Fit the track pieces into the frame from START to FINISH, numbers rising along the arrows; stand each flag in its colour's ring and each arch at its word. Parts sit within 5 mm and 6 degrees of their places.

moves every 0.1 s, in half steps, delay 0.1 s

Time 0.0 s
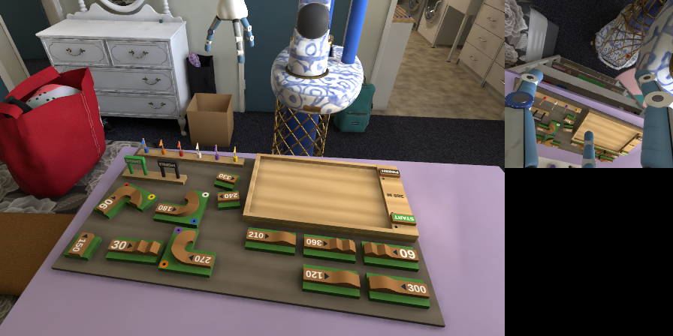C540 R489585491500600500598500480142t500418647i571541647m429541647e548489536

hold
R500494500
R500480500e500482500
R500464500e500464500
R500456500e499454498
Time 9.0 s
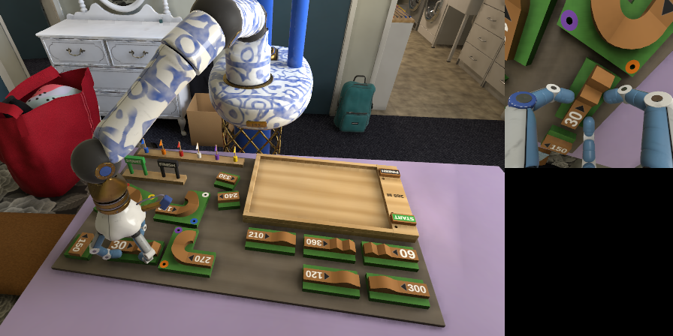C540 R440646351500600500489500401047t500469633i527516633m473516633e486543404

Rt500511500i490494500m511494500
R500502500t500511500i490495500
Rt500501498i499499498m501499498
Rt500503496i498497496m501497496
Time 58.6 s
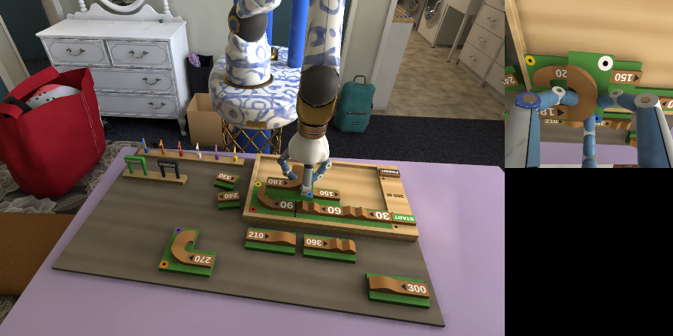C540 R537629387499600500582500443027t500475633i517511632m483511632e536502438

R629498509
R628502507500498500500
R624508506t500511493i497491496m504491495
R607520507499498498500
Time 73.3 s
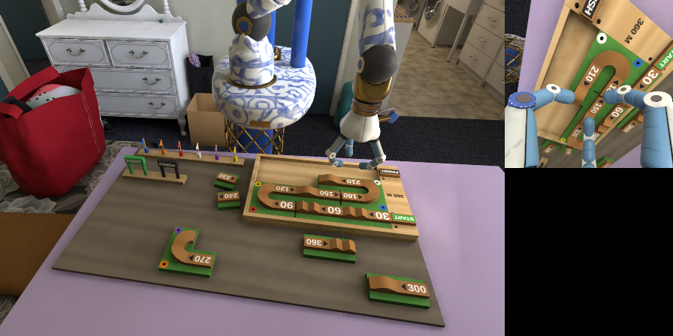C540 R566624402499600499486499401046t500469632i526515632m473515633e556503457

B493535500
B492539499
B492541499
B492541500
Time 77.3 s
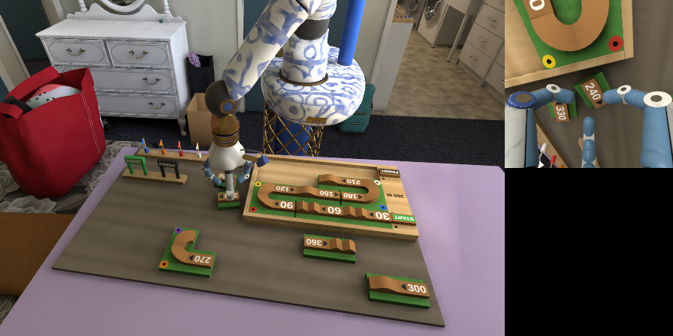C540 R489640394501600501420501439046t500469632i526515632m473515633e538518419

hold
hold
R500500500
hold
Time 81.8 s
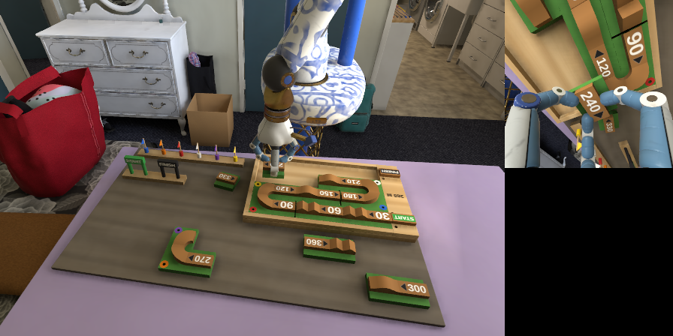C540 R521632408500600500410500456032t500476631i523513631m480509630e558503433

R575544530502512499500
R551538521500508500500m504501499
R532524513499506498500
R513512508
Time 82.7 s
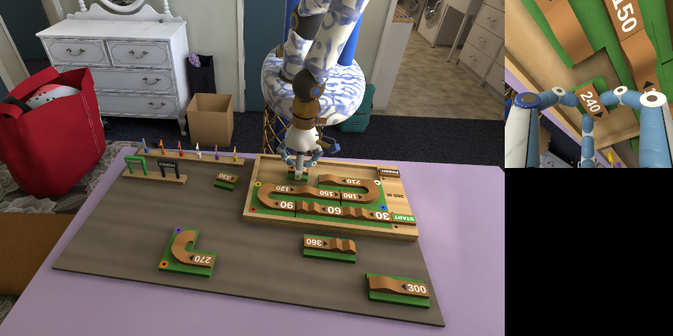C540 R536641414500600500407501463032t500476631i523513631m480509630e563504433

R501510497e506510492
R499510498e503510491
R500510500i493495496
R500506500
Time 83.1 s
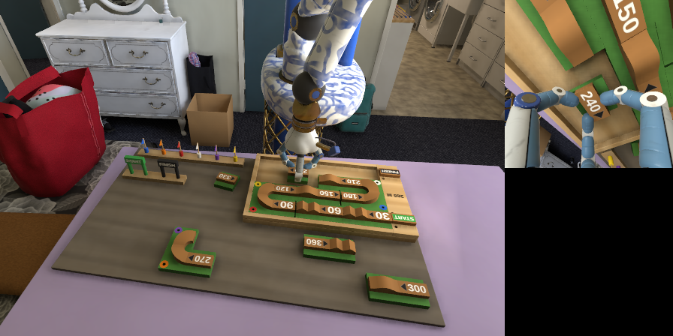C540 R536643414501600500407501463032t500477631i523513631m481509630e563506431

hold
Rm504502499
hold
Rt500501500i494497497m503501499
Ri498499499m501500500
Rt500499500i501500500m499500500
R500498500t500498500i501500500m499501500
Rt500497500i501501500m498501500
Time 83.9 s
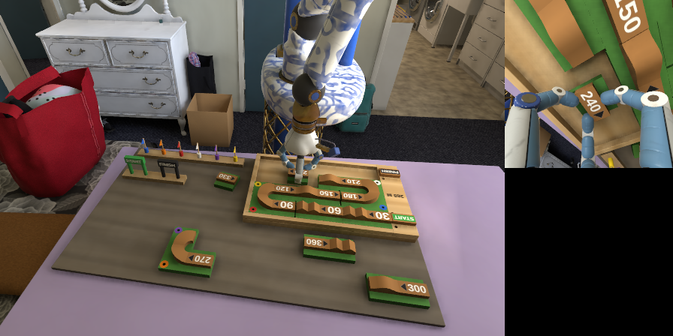C540 R536643414501600500407501463033t500476631i524513632m480509630e563506431

Rt500497500i502501500m498502500
R500496500t500496500i503502501m496503500
R500486500m497502500
R500476500500498500500t500497501i501501500m496503501
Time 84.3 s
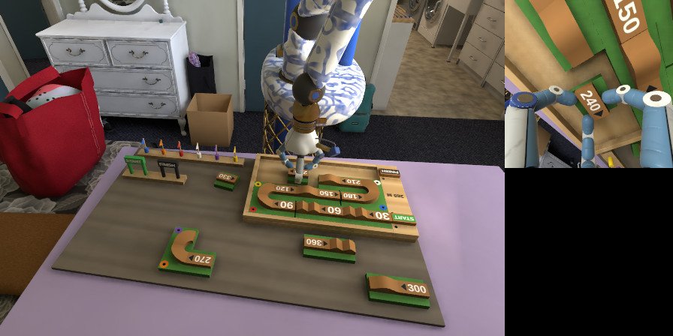C540 R536643414501600500407501463040t500472631i527514632m477512630e563506431

R499466498500492500500m497503502
R499464498500482500500t500498501i499500500
R499474496501468502500t500499501
R498490494501454502500m499501501
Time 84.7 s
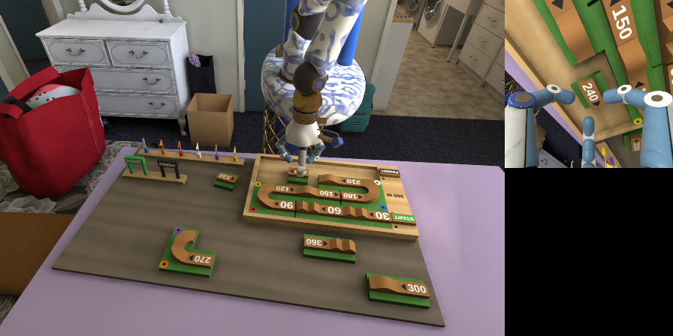C540 R536636414501600500411501455045t500470632i527515632m474514632e565502436

R499498490500442500500
R499500490500432500500i500501500
R498500492500426500500
R498500492500428500500
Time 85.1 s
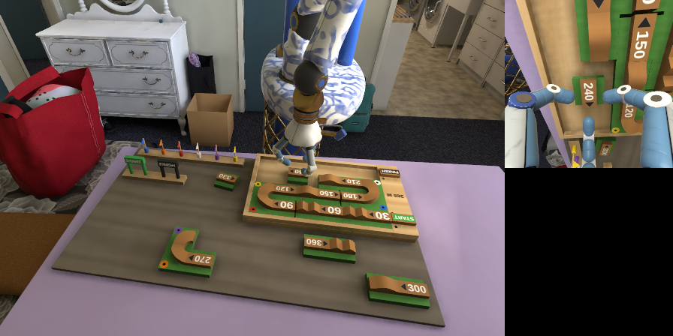C540 R536636412500600500438500421045t500469632i526515632m474515633e562500437

R498498492500438500500
R499500492500450500500e493500498
R501504496500466500500
R499508498500480500500
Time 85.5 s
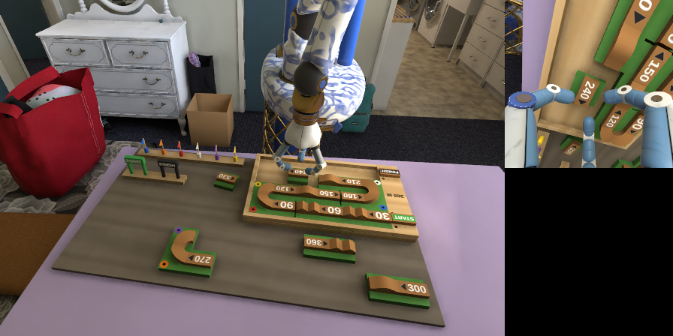C540 R535636410500600500476500403045t500469632i527516632m474515633e558499437

R500506500500490500500
R500502500
hold
hold
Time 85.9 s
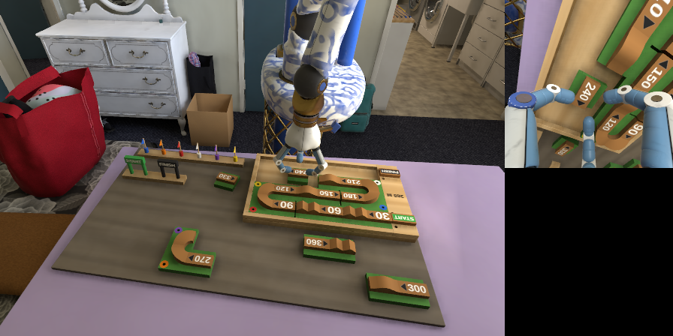C540 R535637410500600500483500402045t500469632i527516632m474515633e557500436

R500508500500498500500
R502516499500496500500
R502520499
R500522500
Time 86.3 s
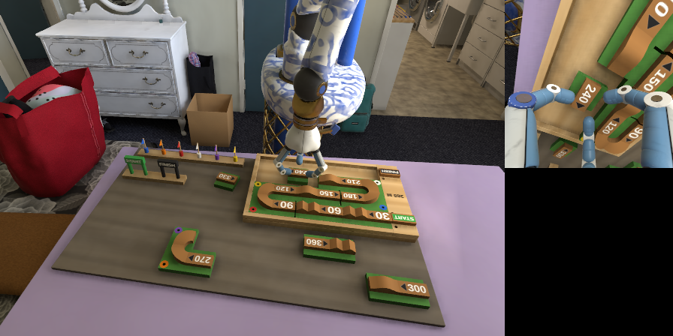C540 R536639410500600500484500401045t500469632i527516632m474515633e556501434

R498518501
R500514500t500501500i498498500m503499500
R500508500t500507500i493496500m507496500
R500504500t500510500i490494500m510494500
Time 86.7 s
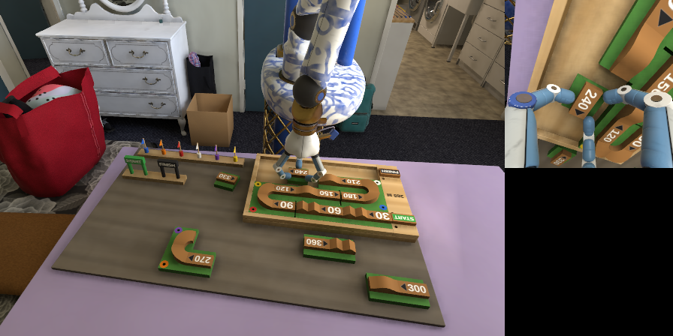C540 R535643410500600500484500401044t500470632i526515632m475515633e554503432

R500502500t500511500i491495500m506496500
Rt500499500i500499500m500499500
Rt500501498i500498498m502497497
Rt500504496i497495496m505495495
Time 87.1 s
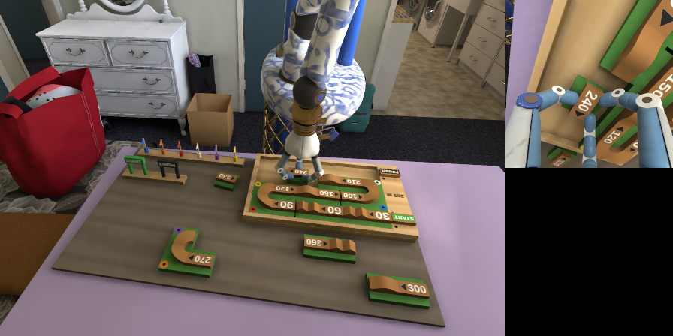C540 R535643410500600500484500401033t500474634i519513633m480513633e553504431

Rt500506496i494495495m507495495
Rt500506497
R500496500t500507498i494495497m505495498
R500486500t500507497i496495498
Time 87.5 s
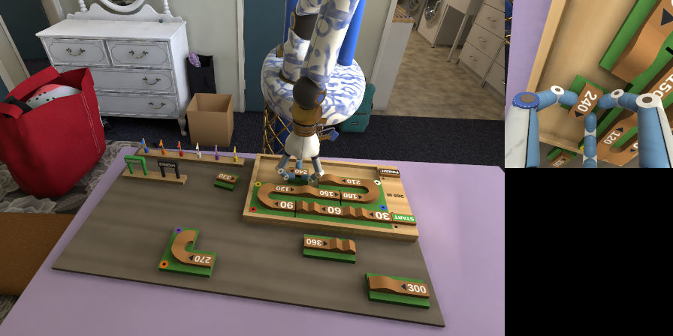C540 R535643410500600500484500401028t500474632i517512630m484512630e553504431

R503474497
R513464487500498500500
R522464478t500507497m502494497
R525478475
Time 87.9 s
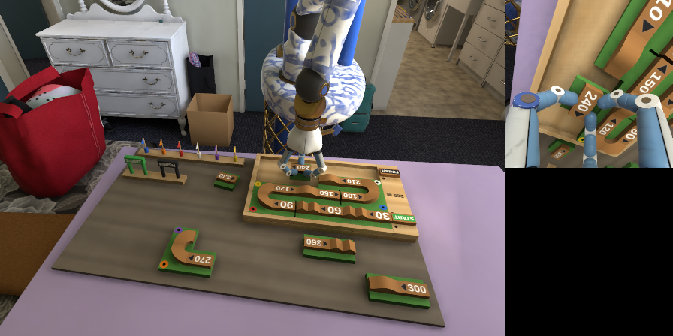C540 R537637408500600500485500401028t500474632i516512631m484512631e556501434

R523494480
R513502487i498494498
hold
R502500499
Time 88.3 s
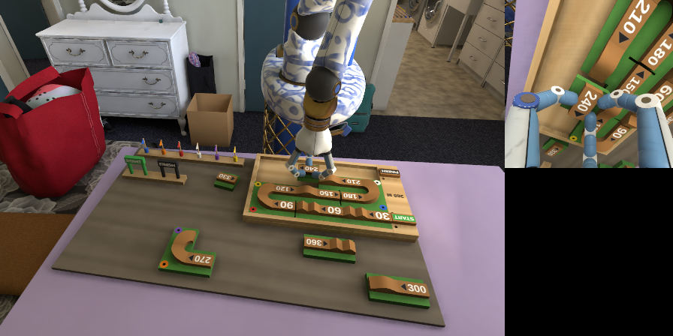C540 R541636405500600500485500401028t500474632i516512631m484512631e562501436

hold
R500500500m502493498
R498504501499498503500
R499508503
R501510502499498503500
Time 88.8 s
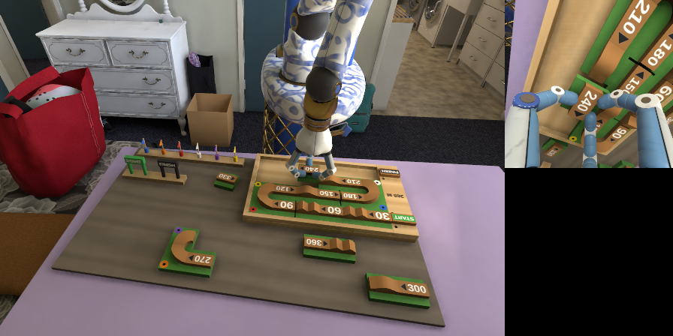C540 R541636405500600500486500401028t500474632i516512631m484512631e562501436

R500512500499500503500
R500512500
R500512500i499493497m501493497
R498512501
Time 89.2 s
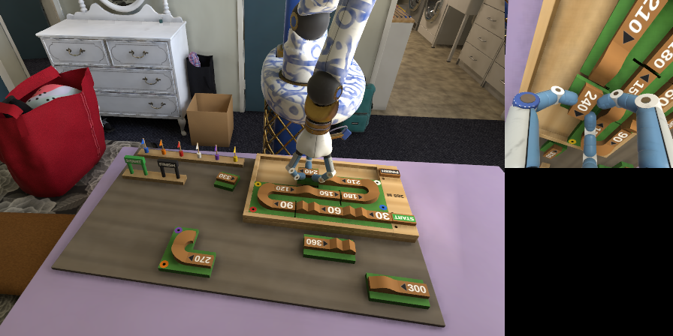C540 R541639405498600499486499401028t500474633i516512631m484512632e562502434

R500510500
R502510499
R501510497t500508496i499493498m500493498
R501510497
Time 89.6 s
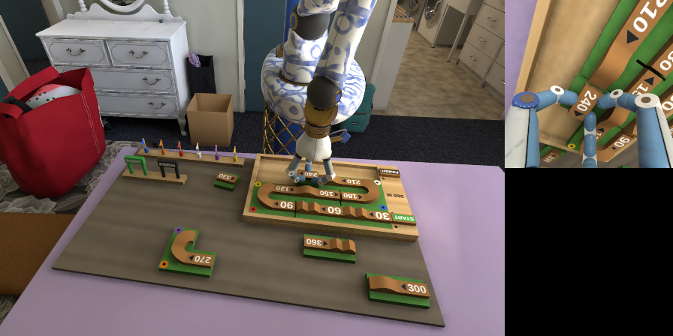C540 R541641405498600499486499401028t500474633i516511631m484511631e561504432

R501508497
R502506499
hold
R500502500
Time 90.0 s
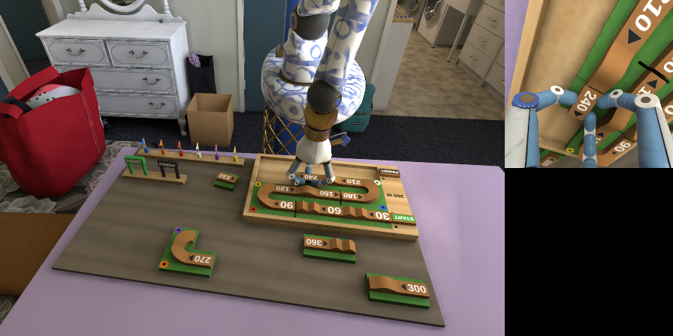C540 R541643405498600499486499401028t500474633i516511631m484511631e561505431

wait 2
R500500500t500505498i500497499m500497499
Rt500501500i500499500m500499500
Rt500499500i501500500m499500500
Rt500498500i502501500m498501500
R500498500t500498500i503501500m498501500
R500494500t500497500i503501500m497501500
R500486500t500494501i508504501m492504501
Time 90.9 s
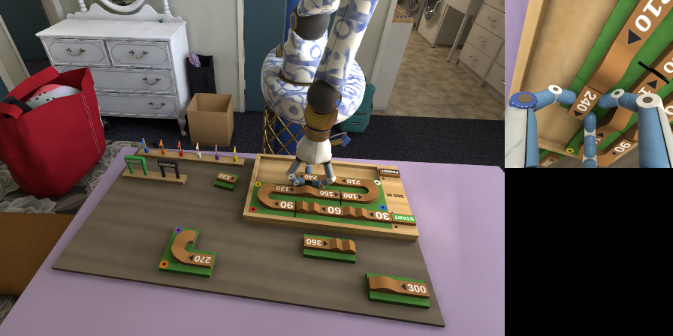C540 R541643405498600499486499401032t500471633i518513631m482512631e561505431

R500476500t500496501i508503501m492503501
R495458497500502500500t500499500m493503501
R487446492500504500500t500503499i501499500m499499500
R473454481500510500500t500502500
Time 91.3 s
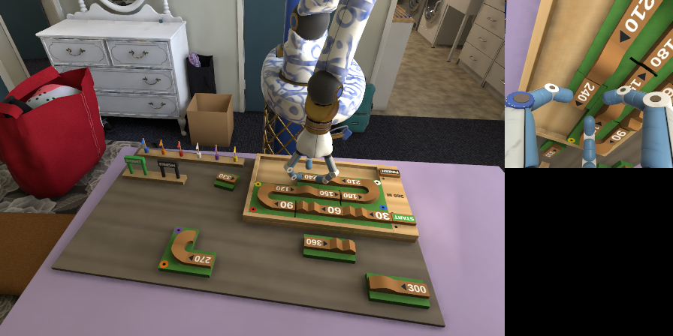C540 R541636404498600499485499401046t500467633i526516632m475515632e562502435

R454472469502516499500t500503499i495497498m505497498e503504495
R430488453502524499500t500503500i499499501m501500501
R414496444500530500500t500501499i498499499m502499499
R401500435500534500500t500502500i502501501m498501501
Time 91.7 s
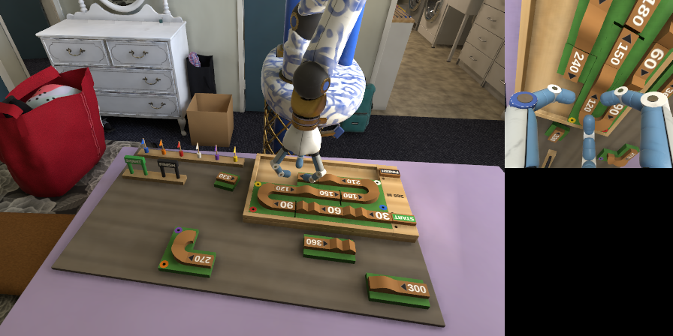C540 R530631396499600500472500404039t500471633i523513632m477513632e562502435

R398500432500536500500
R397500430498536501500
R395500431498536501500
R395500431498536501500e451564453
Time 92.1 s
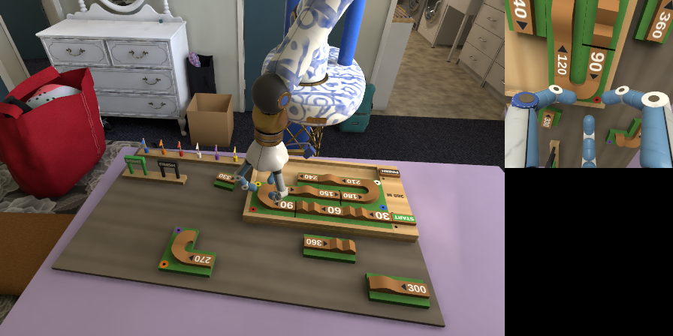C540 R509631382499600501448500414040t500472633i524514632m476514632e554512424

R395500431498536501500e446568457
R397500430498536501500e435572462
R397502430497536499500e422576468
R397508430496536499500e416584475
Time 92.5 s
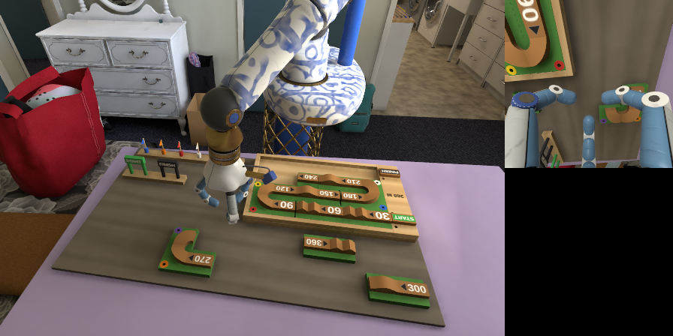C540 R488631367500600502428501431040t500472633i524514632m476514632e542526414

R400518432496534501500
R414534442496530501500
R430544451496524501500
R451540466496516501500
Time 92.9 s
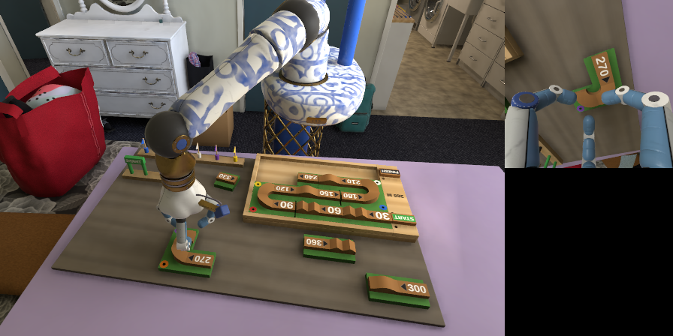C540 R469636354500600502414501449040t500472633i524514632m476514632e523546410

R470528478496510499500
R487512487496506499500
R496504495
hold
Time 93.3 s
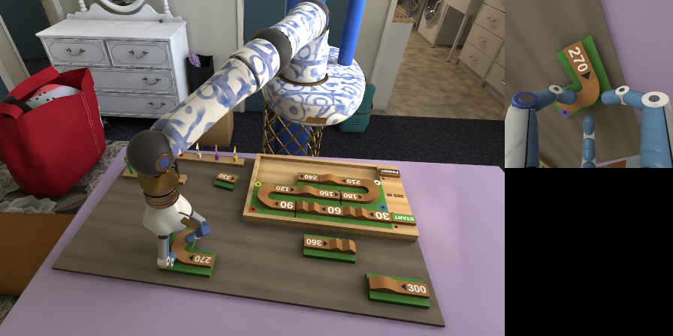C540 R463641350500600501411500455040t500472633i524514632m476514632e511560413

hold
R499506496
R499514496
R499522498
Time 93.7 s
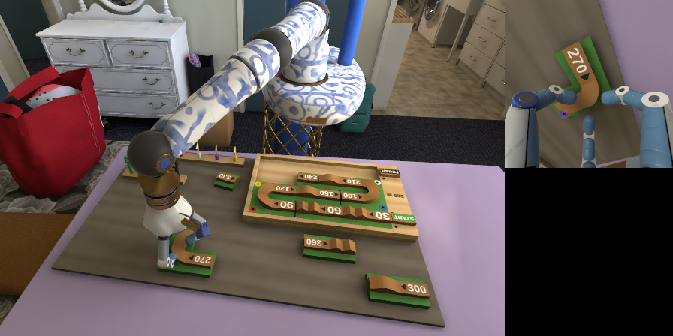C540 R463642350500600500411500455040t500472633i524514632m476514632e511560413

R501522497
R501518497
R500514500t500503500i498499500m502499500
R498508501t500509500i493496500m507496500
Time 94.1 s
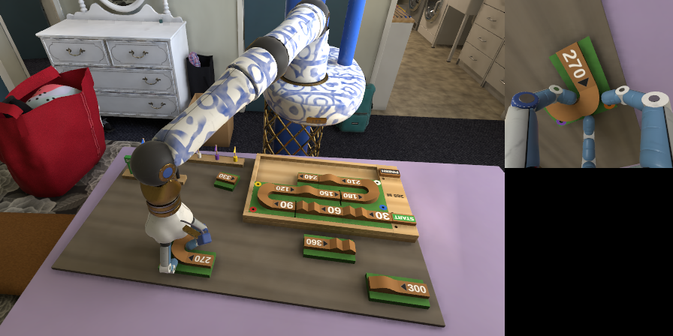C540 R464646349500600500411500455040t500472633i524514632m476514632e510564413

R500506500t500512500i490494500m510494500
R500502500i490494500m510494500
Rt500499498i499499498m501498498
Rt500502495i496496494m505495493
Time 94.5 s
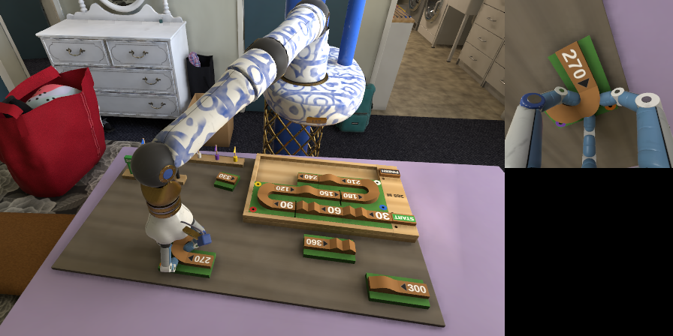C540 R463647349500600500411500455029t500478635i519512634m481513635e510565413

Rt500506493i492493491m509493490
Rt500506496i494495495m507495494
Rt500505498i497497498m503496498
R500498500
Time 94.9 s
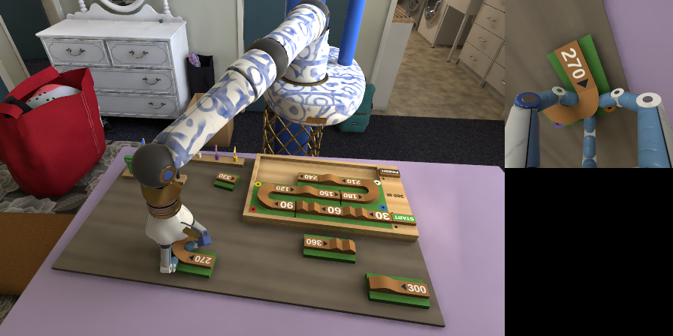C540 R463647349500600500411500455028t500476632i518512631m483512630e510565413

R501488502i498496498m501495499
R504472505t500505497
R514446517
R527428531i498495498m502495498
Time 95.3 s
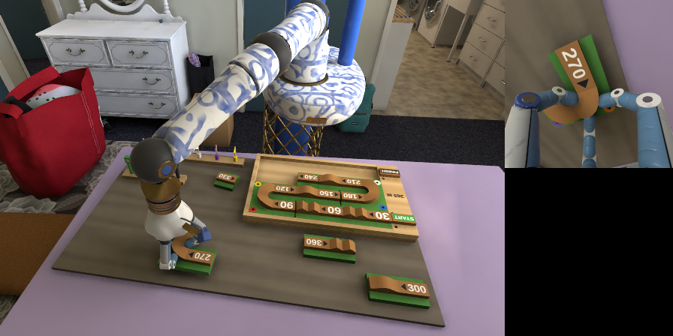C540 R464644350500600500411500455028t500476632i518511631m482511631e511562413

R545426553t500507496i497494497m503494497
R560438573i496494496m504493496e595382503
R573462590t500508495i495494496e597394513
R582482597i495493496e587406522
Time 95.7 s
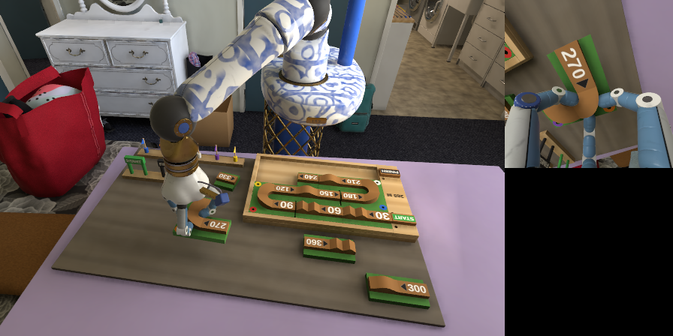C540 R474630362500600499411499455028t500476632i518511631m483511631e527538412

R583494601m504493496e575416530
R584496603e566424535
R584498603e559432540
R583498601e552436544
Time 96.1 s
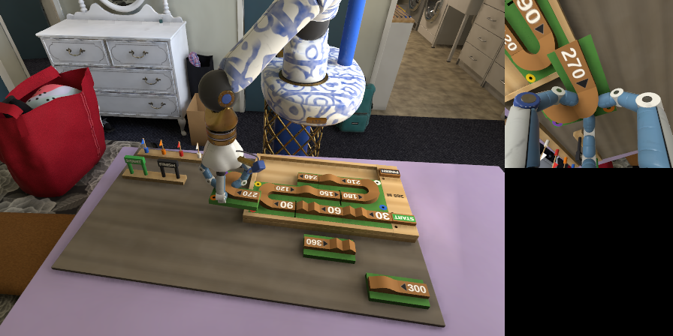C540 R490629383500600499411499455028t500476632i518511631m482511631e544519418

R583502599e543442547
R580506598e534448548
R570518587t500509495i497493497m503492497e522464535
R556528570e511480520
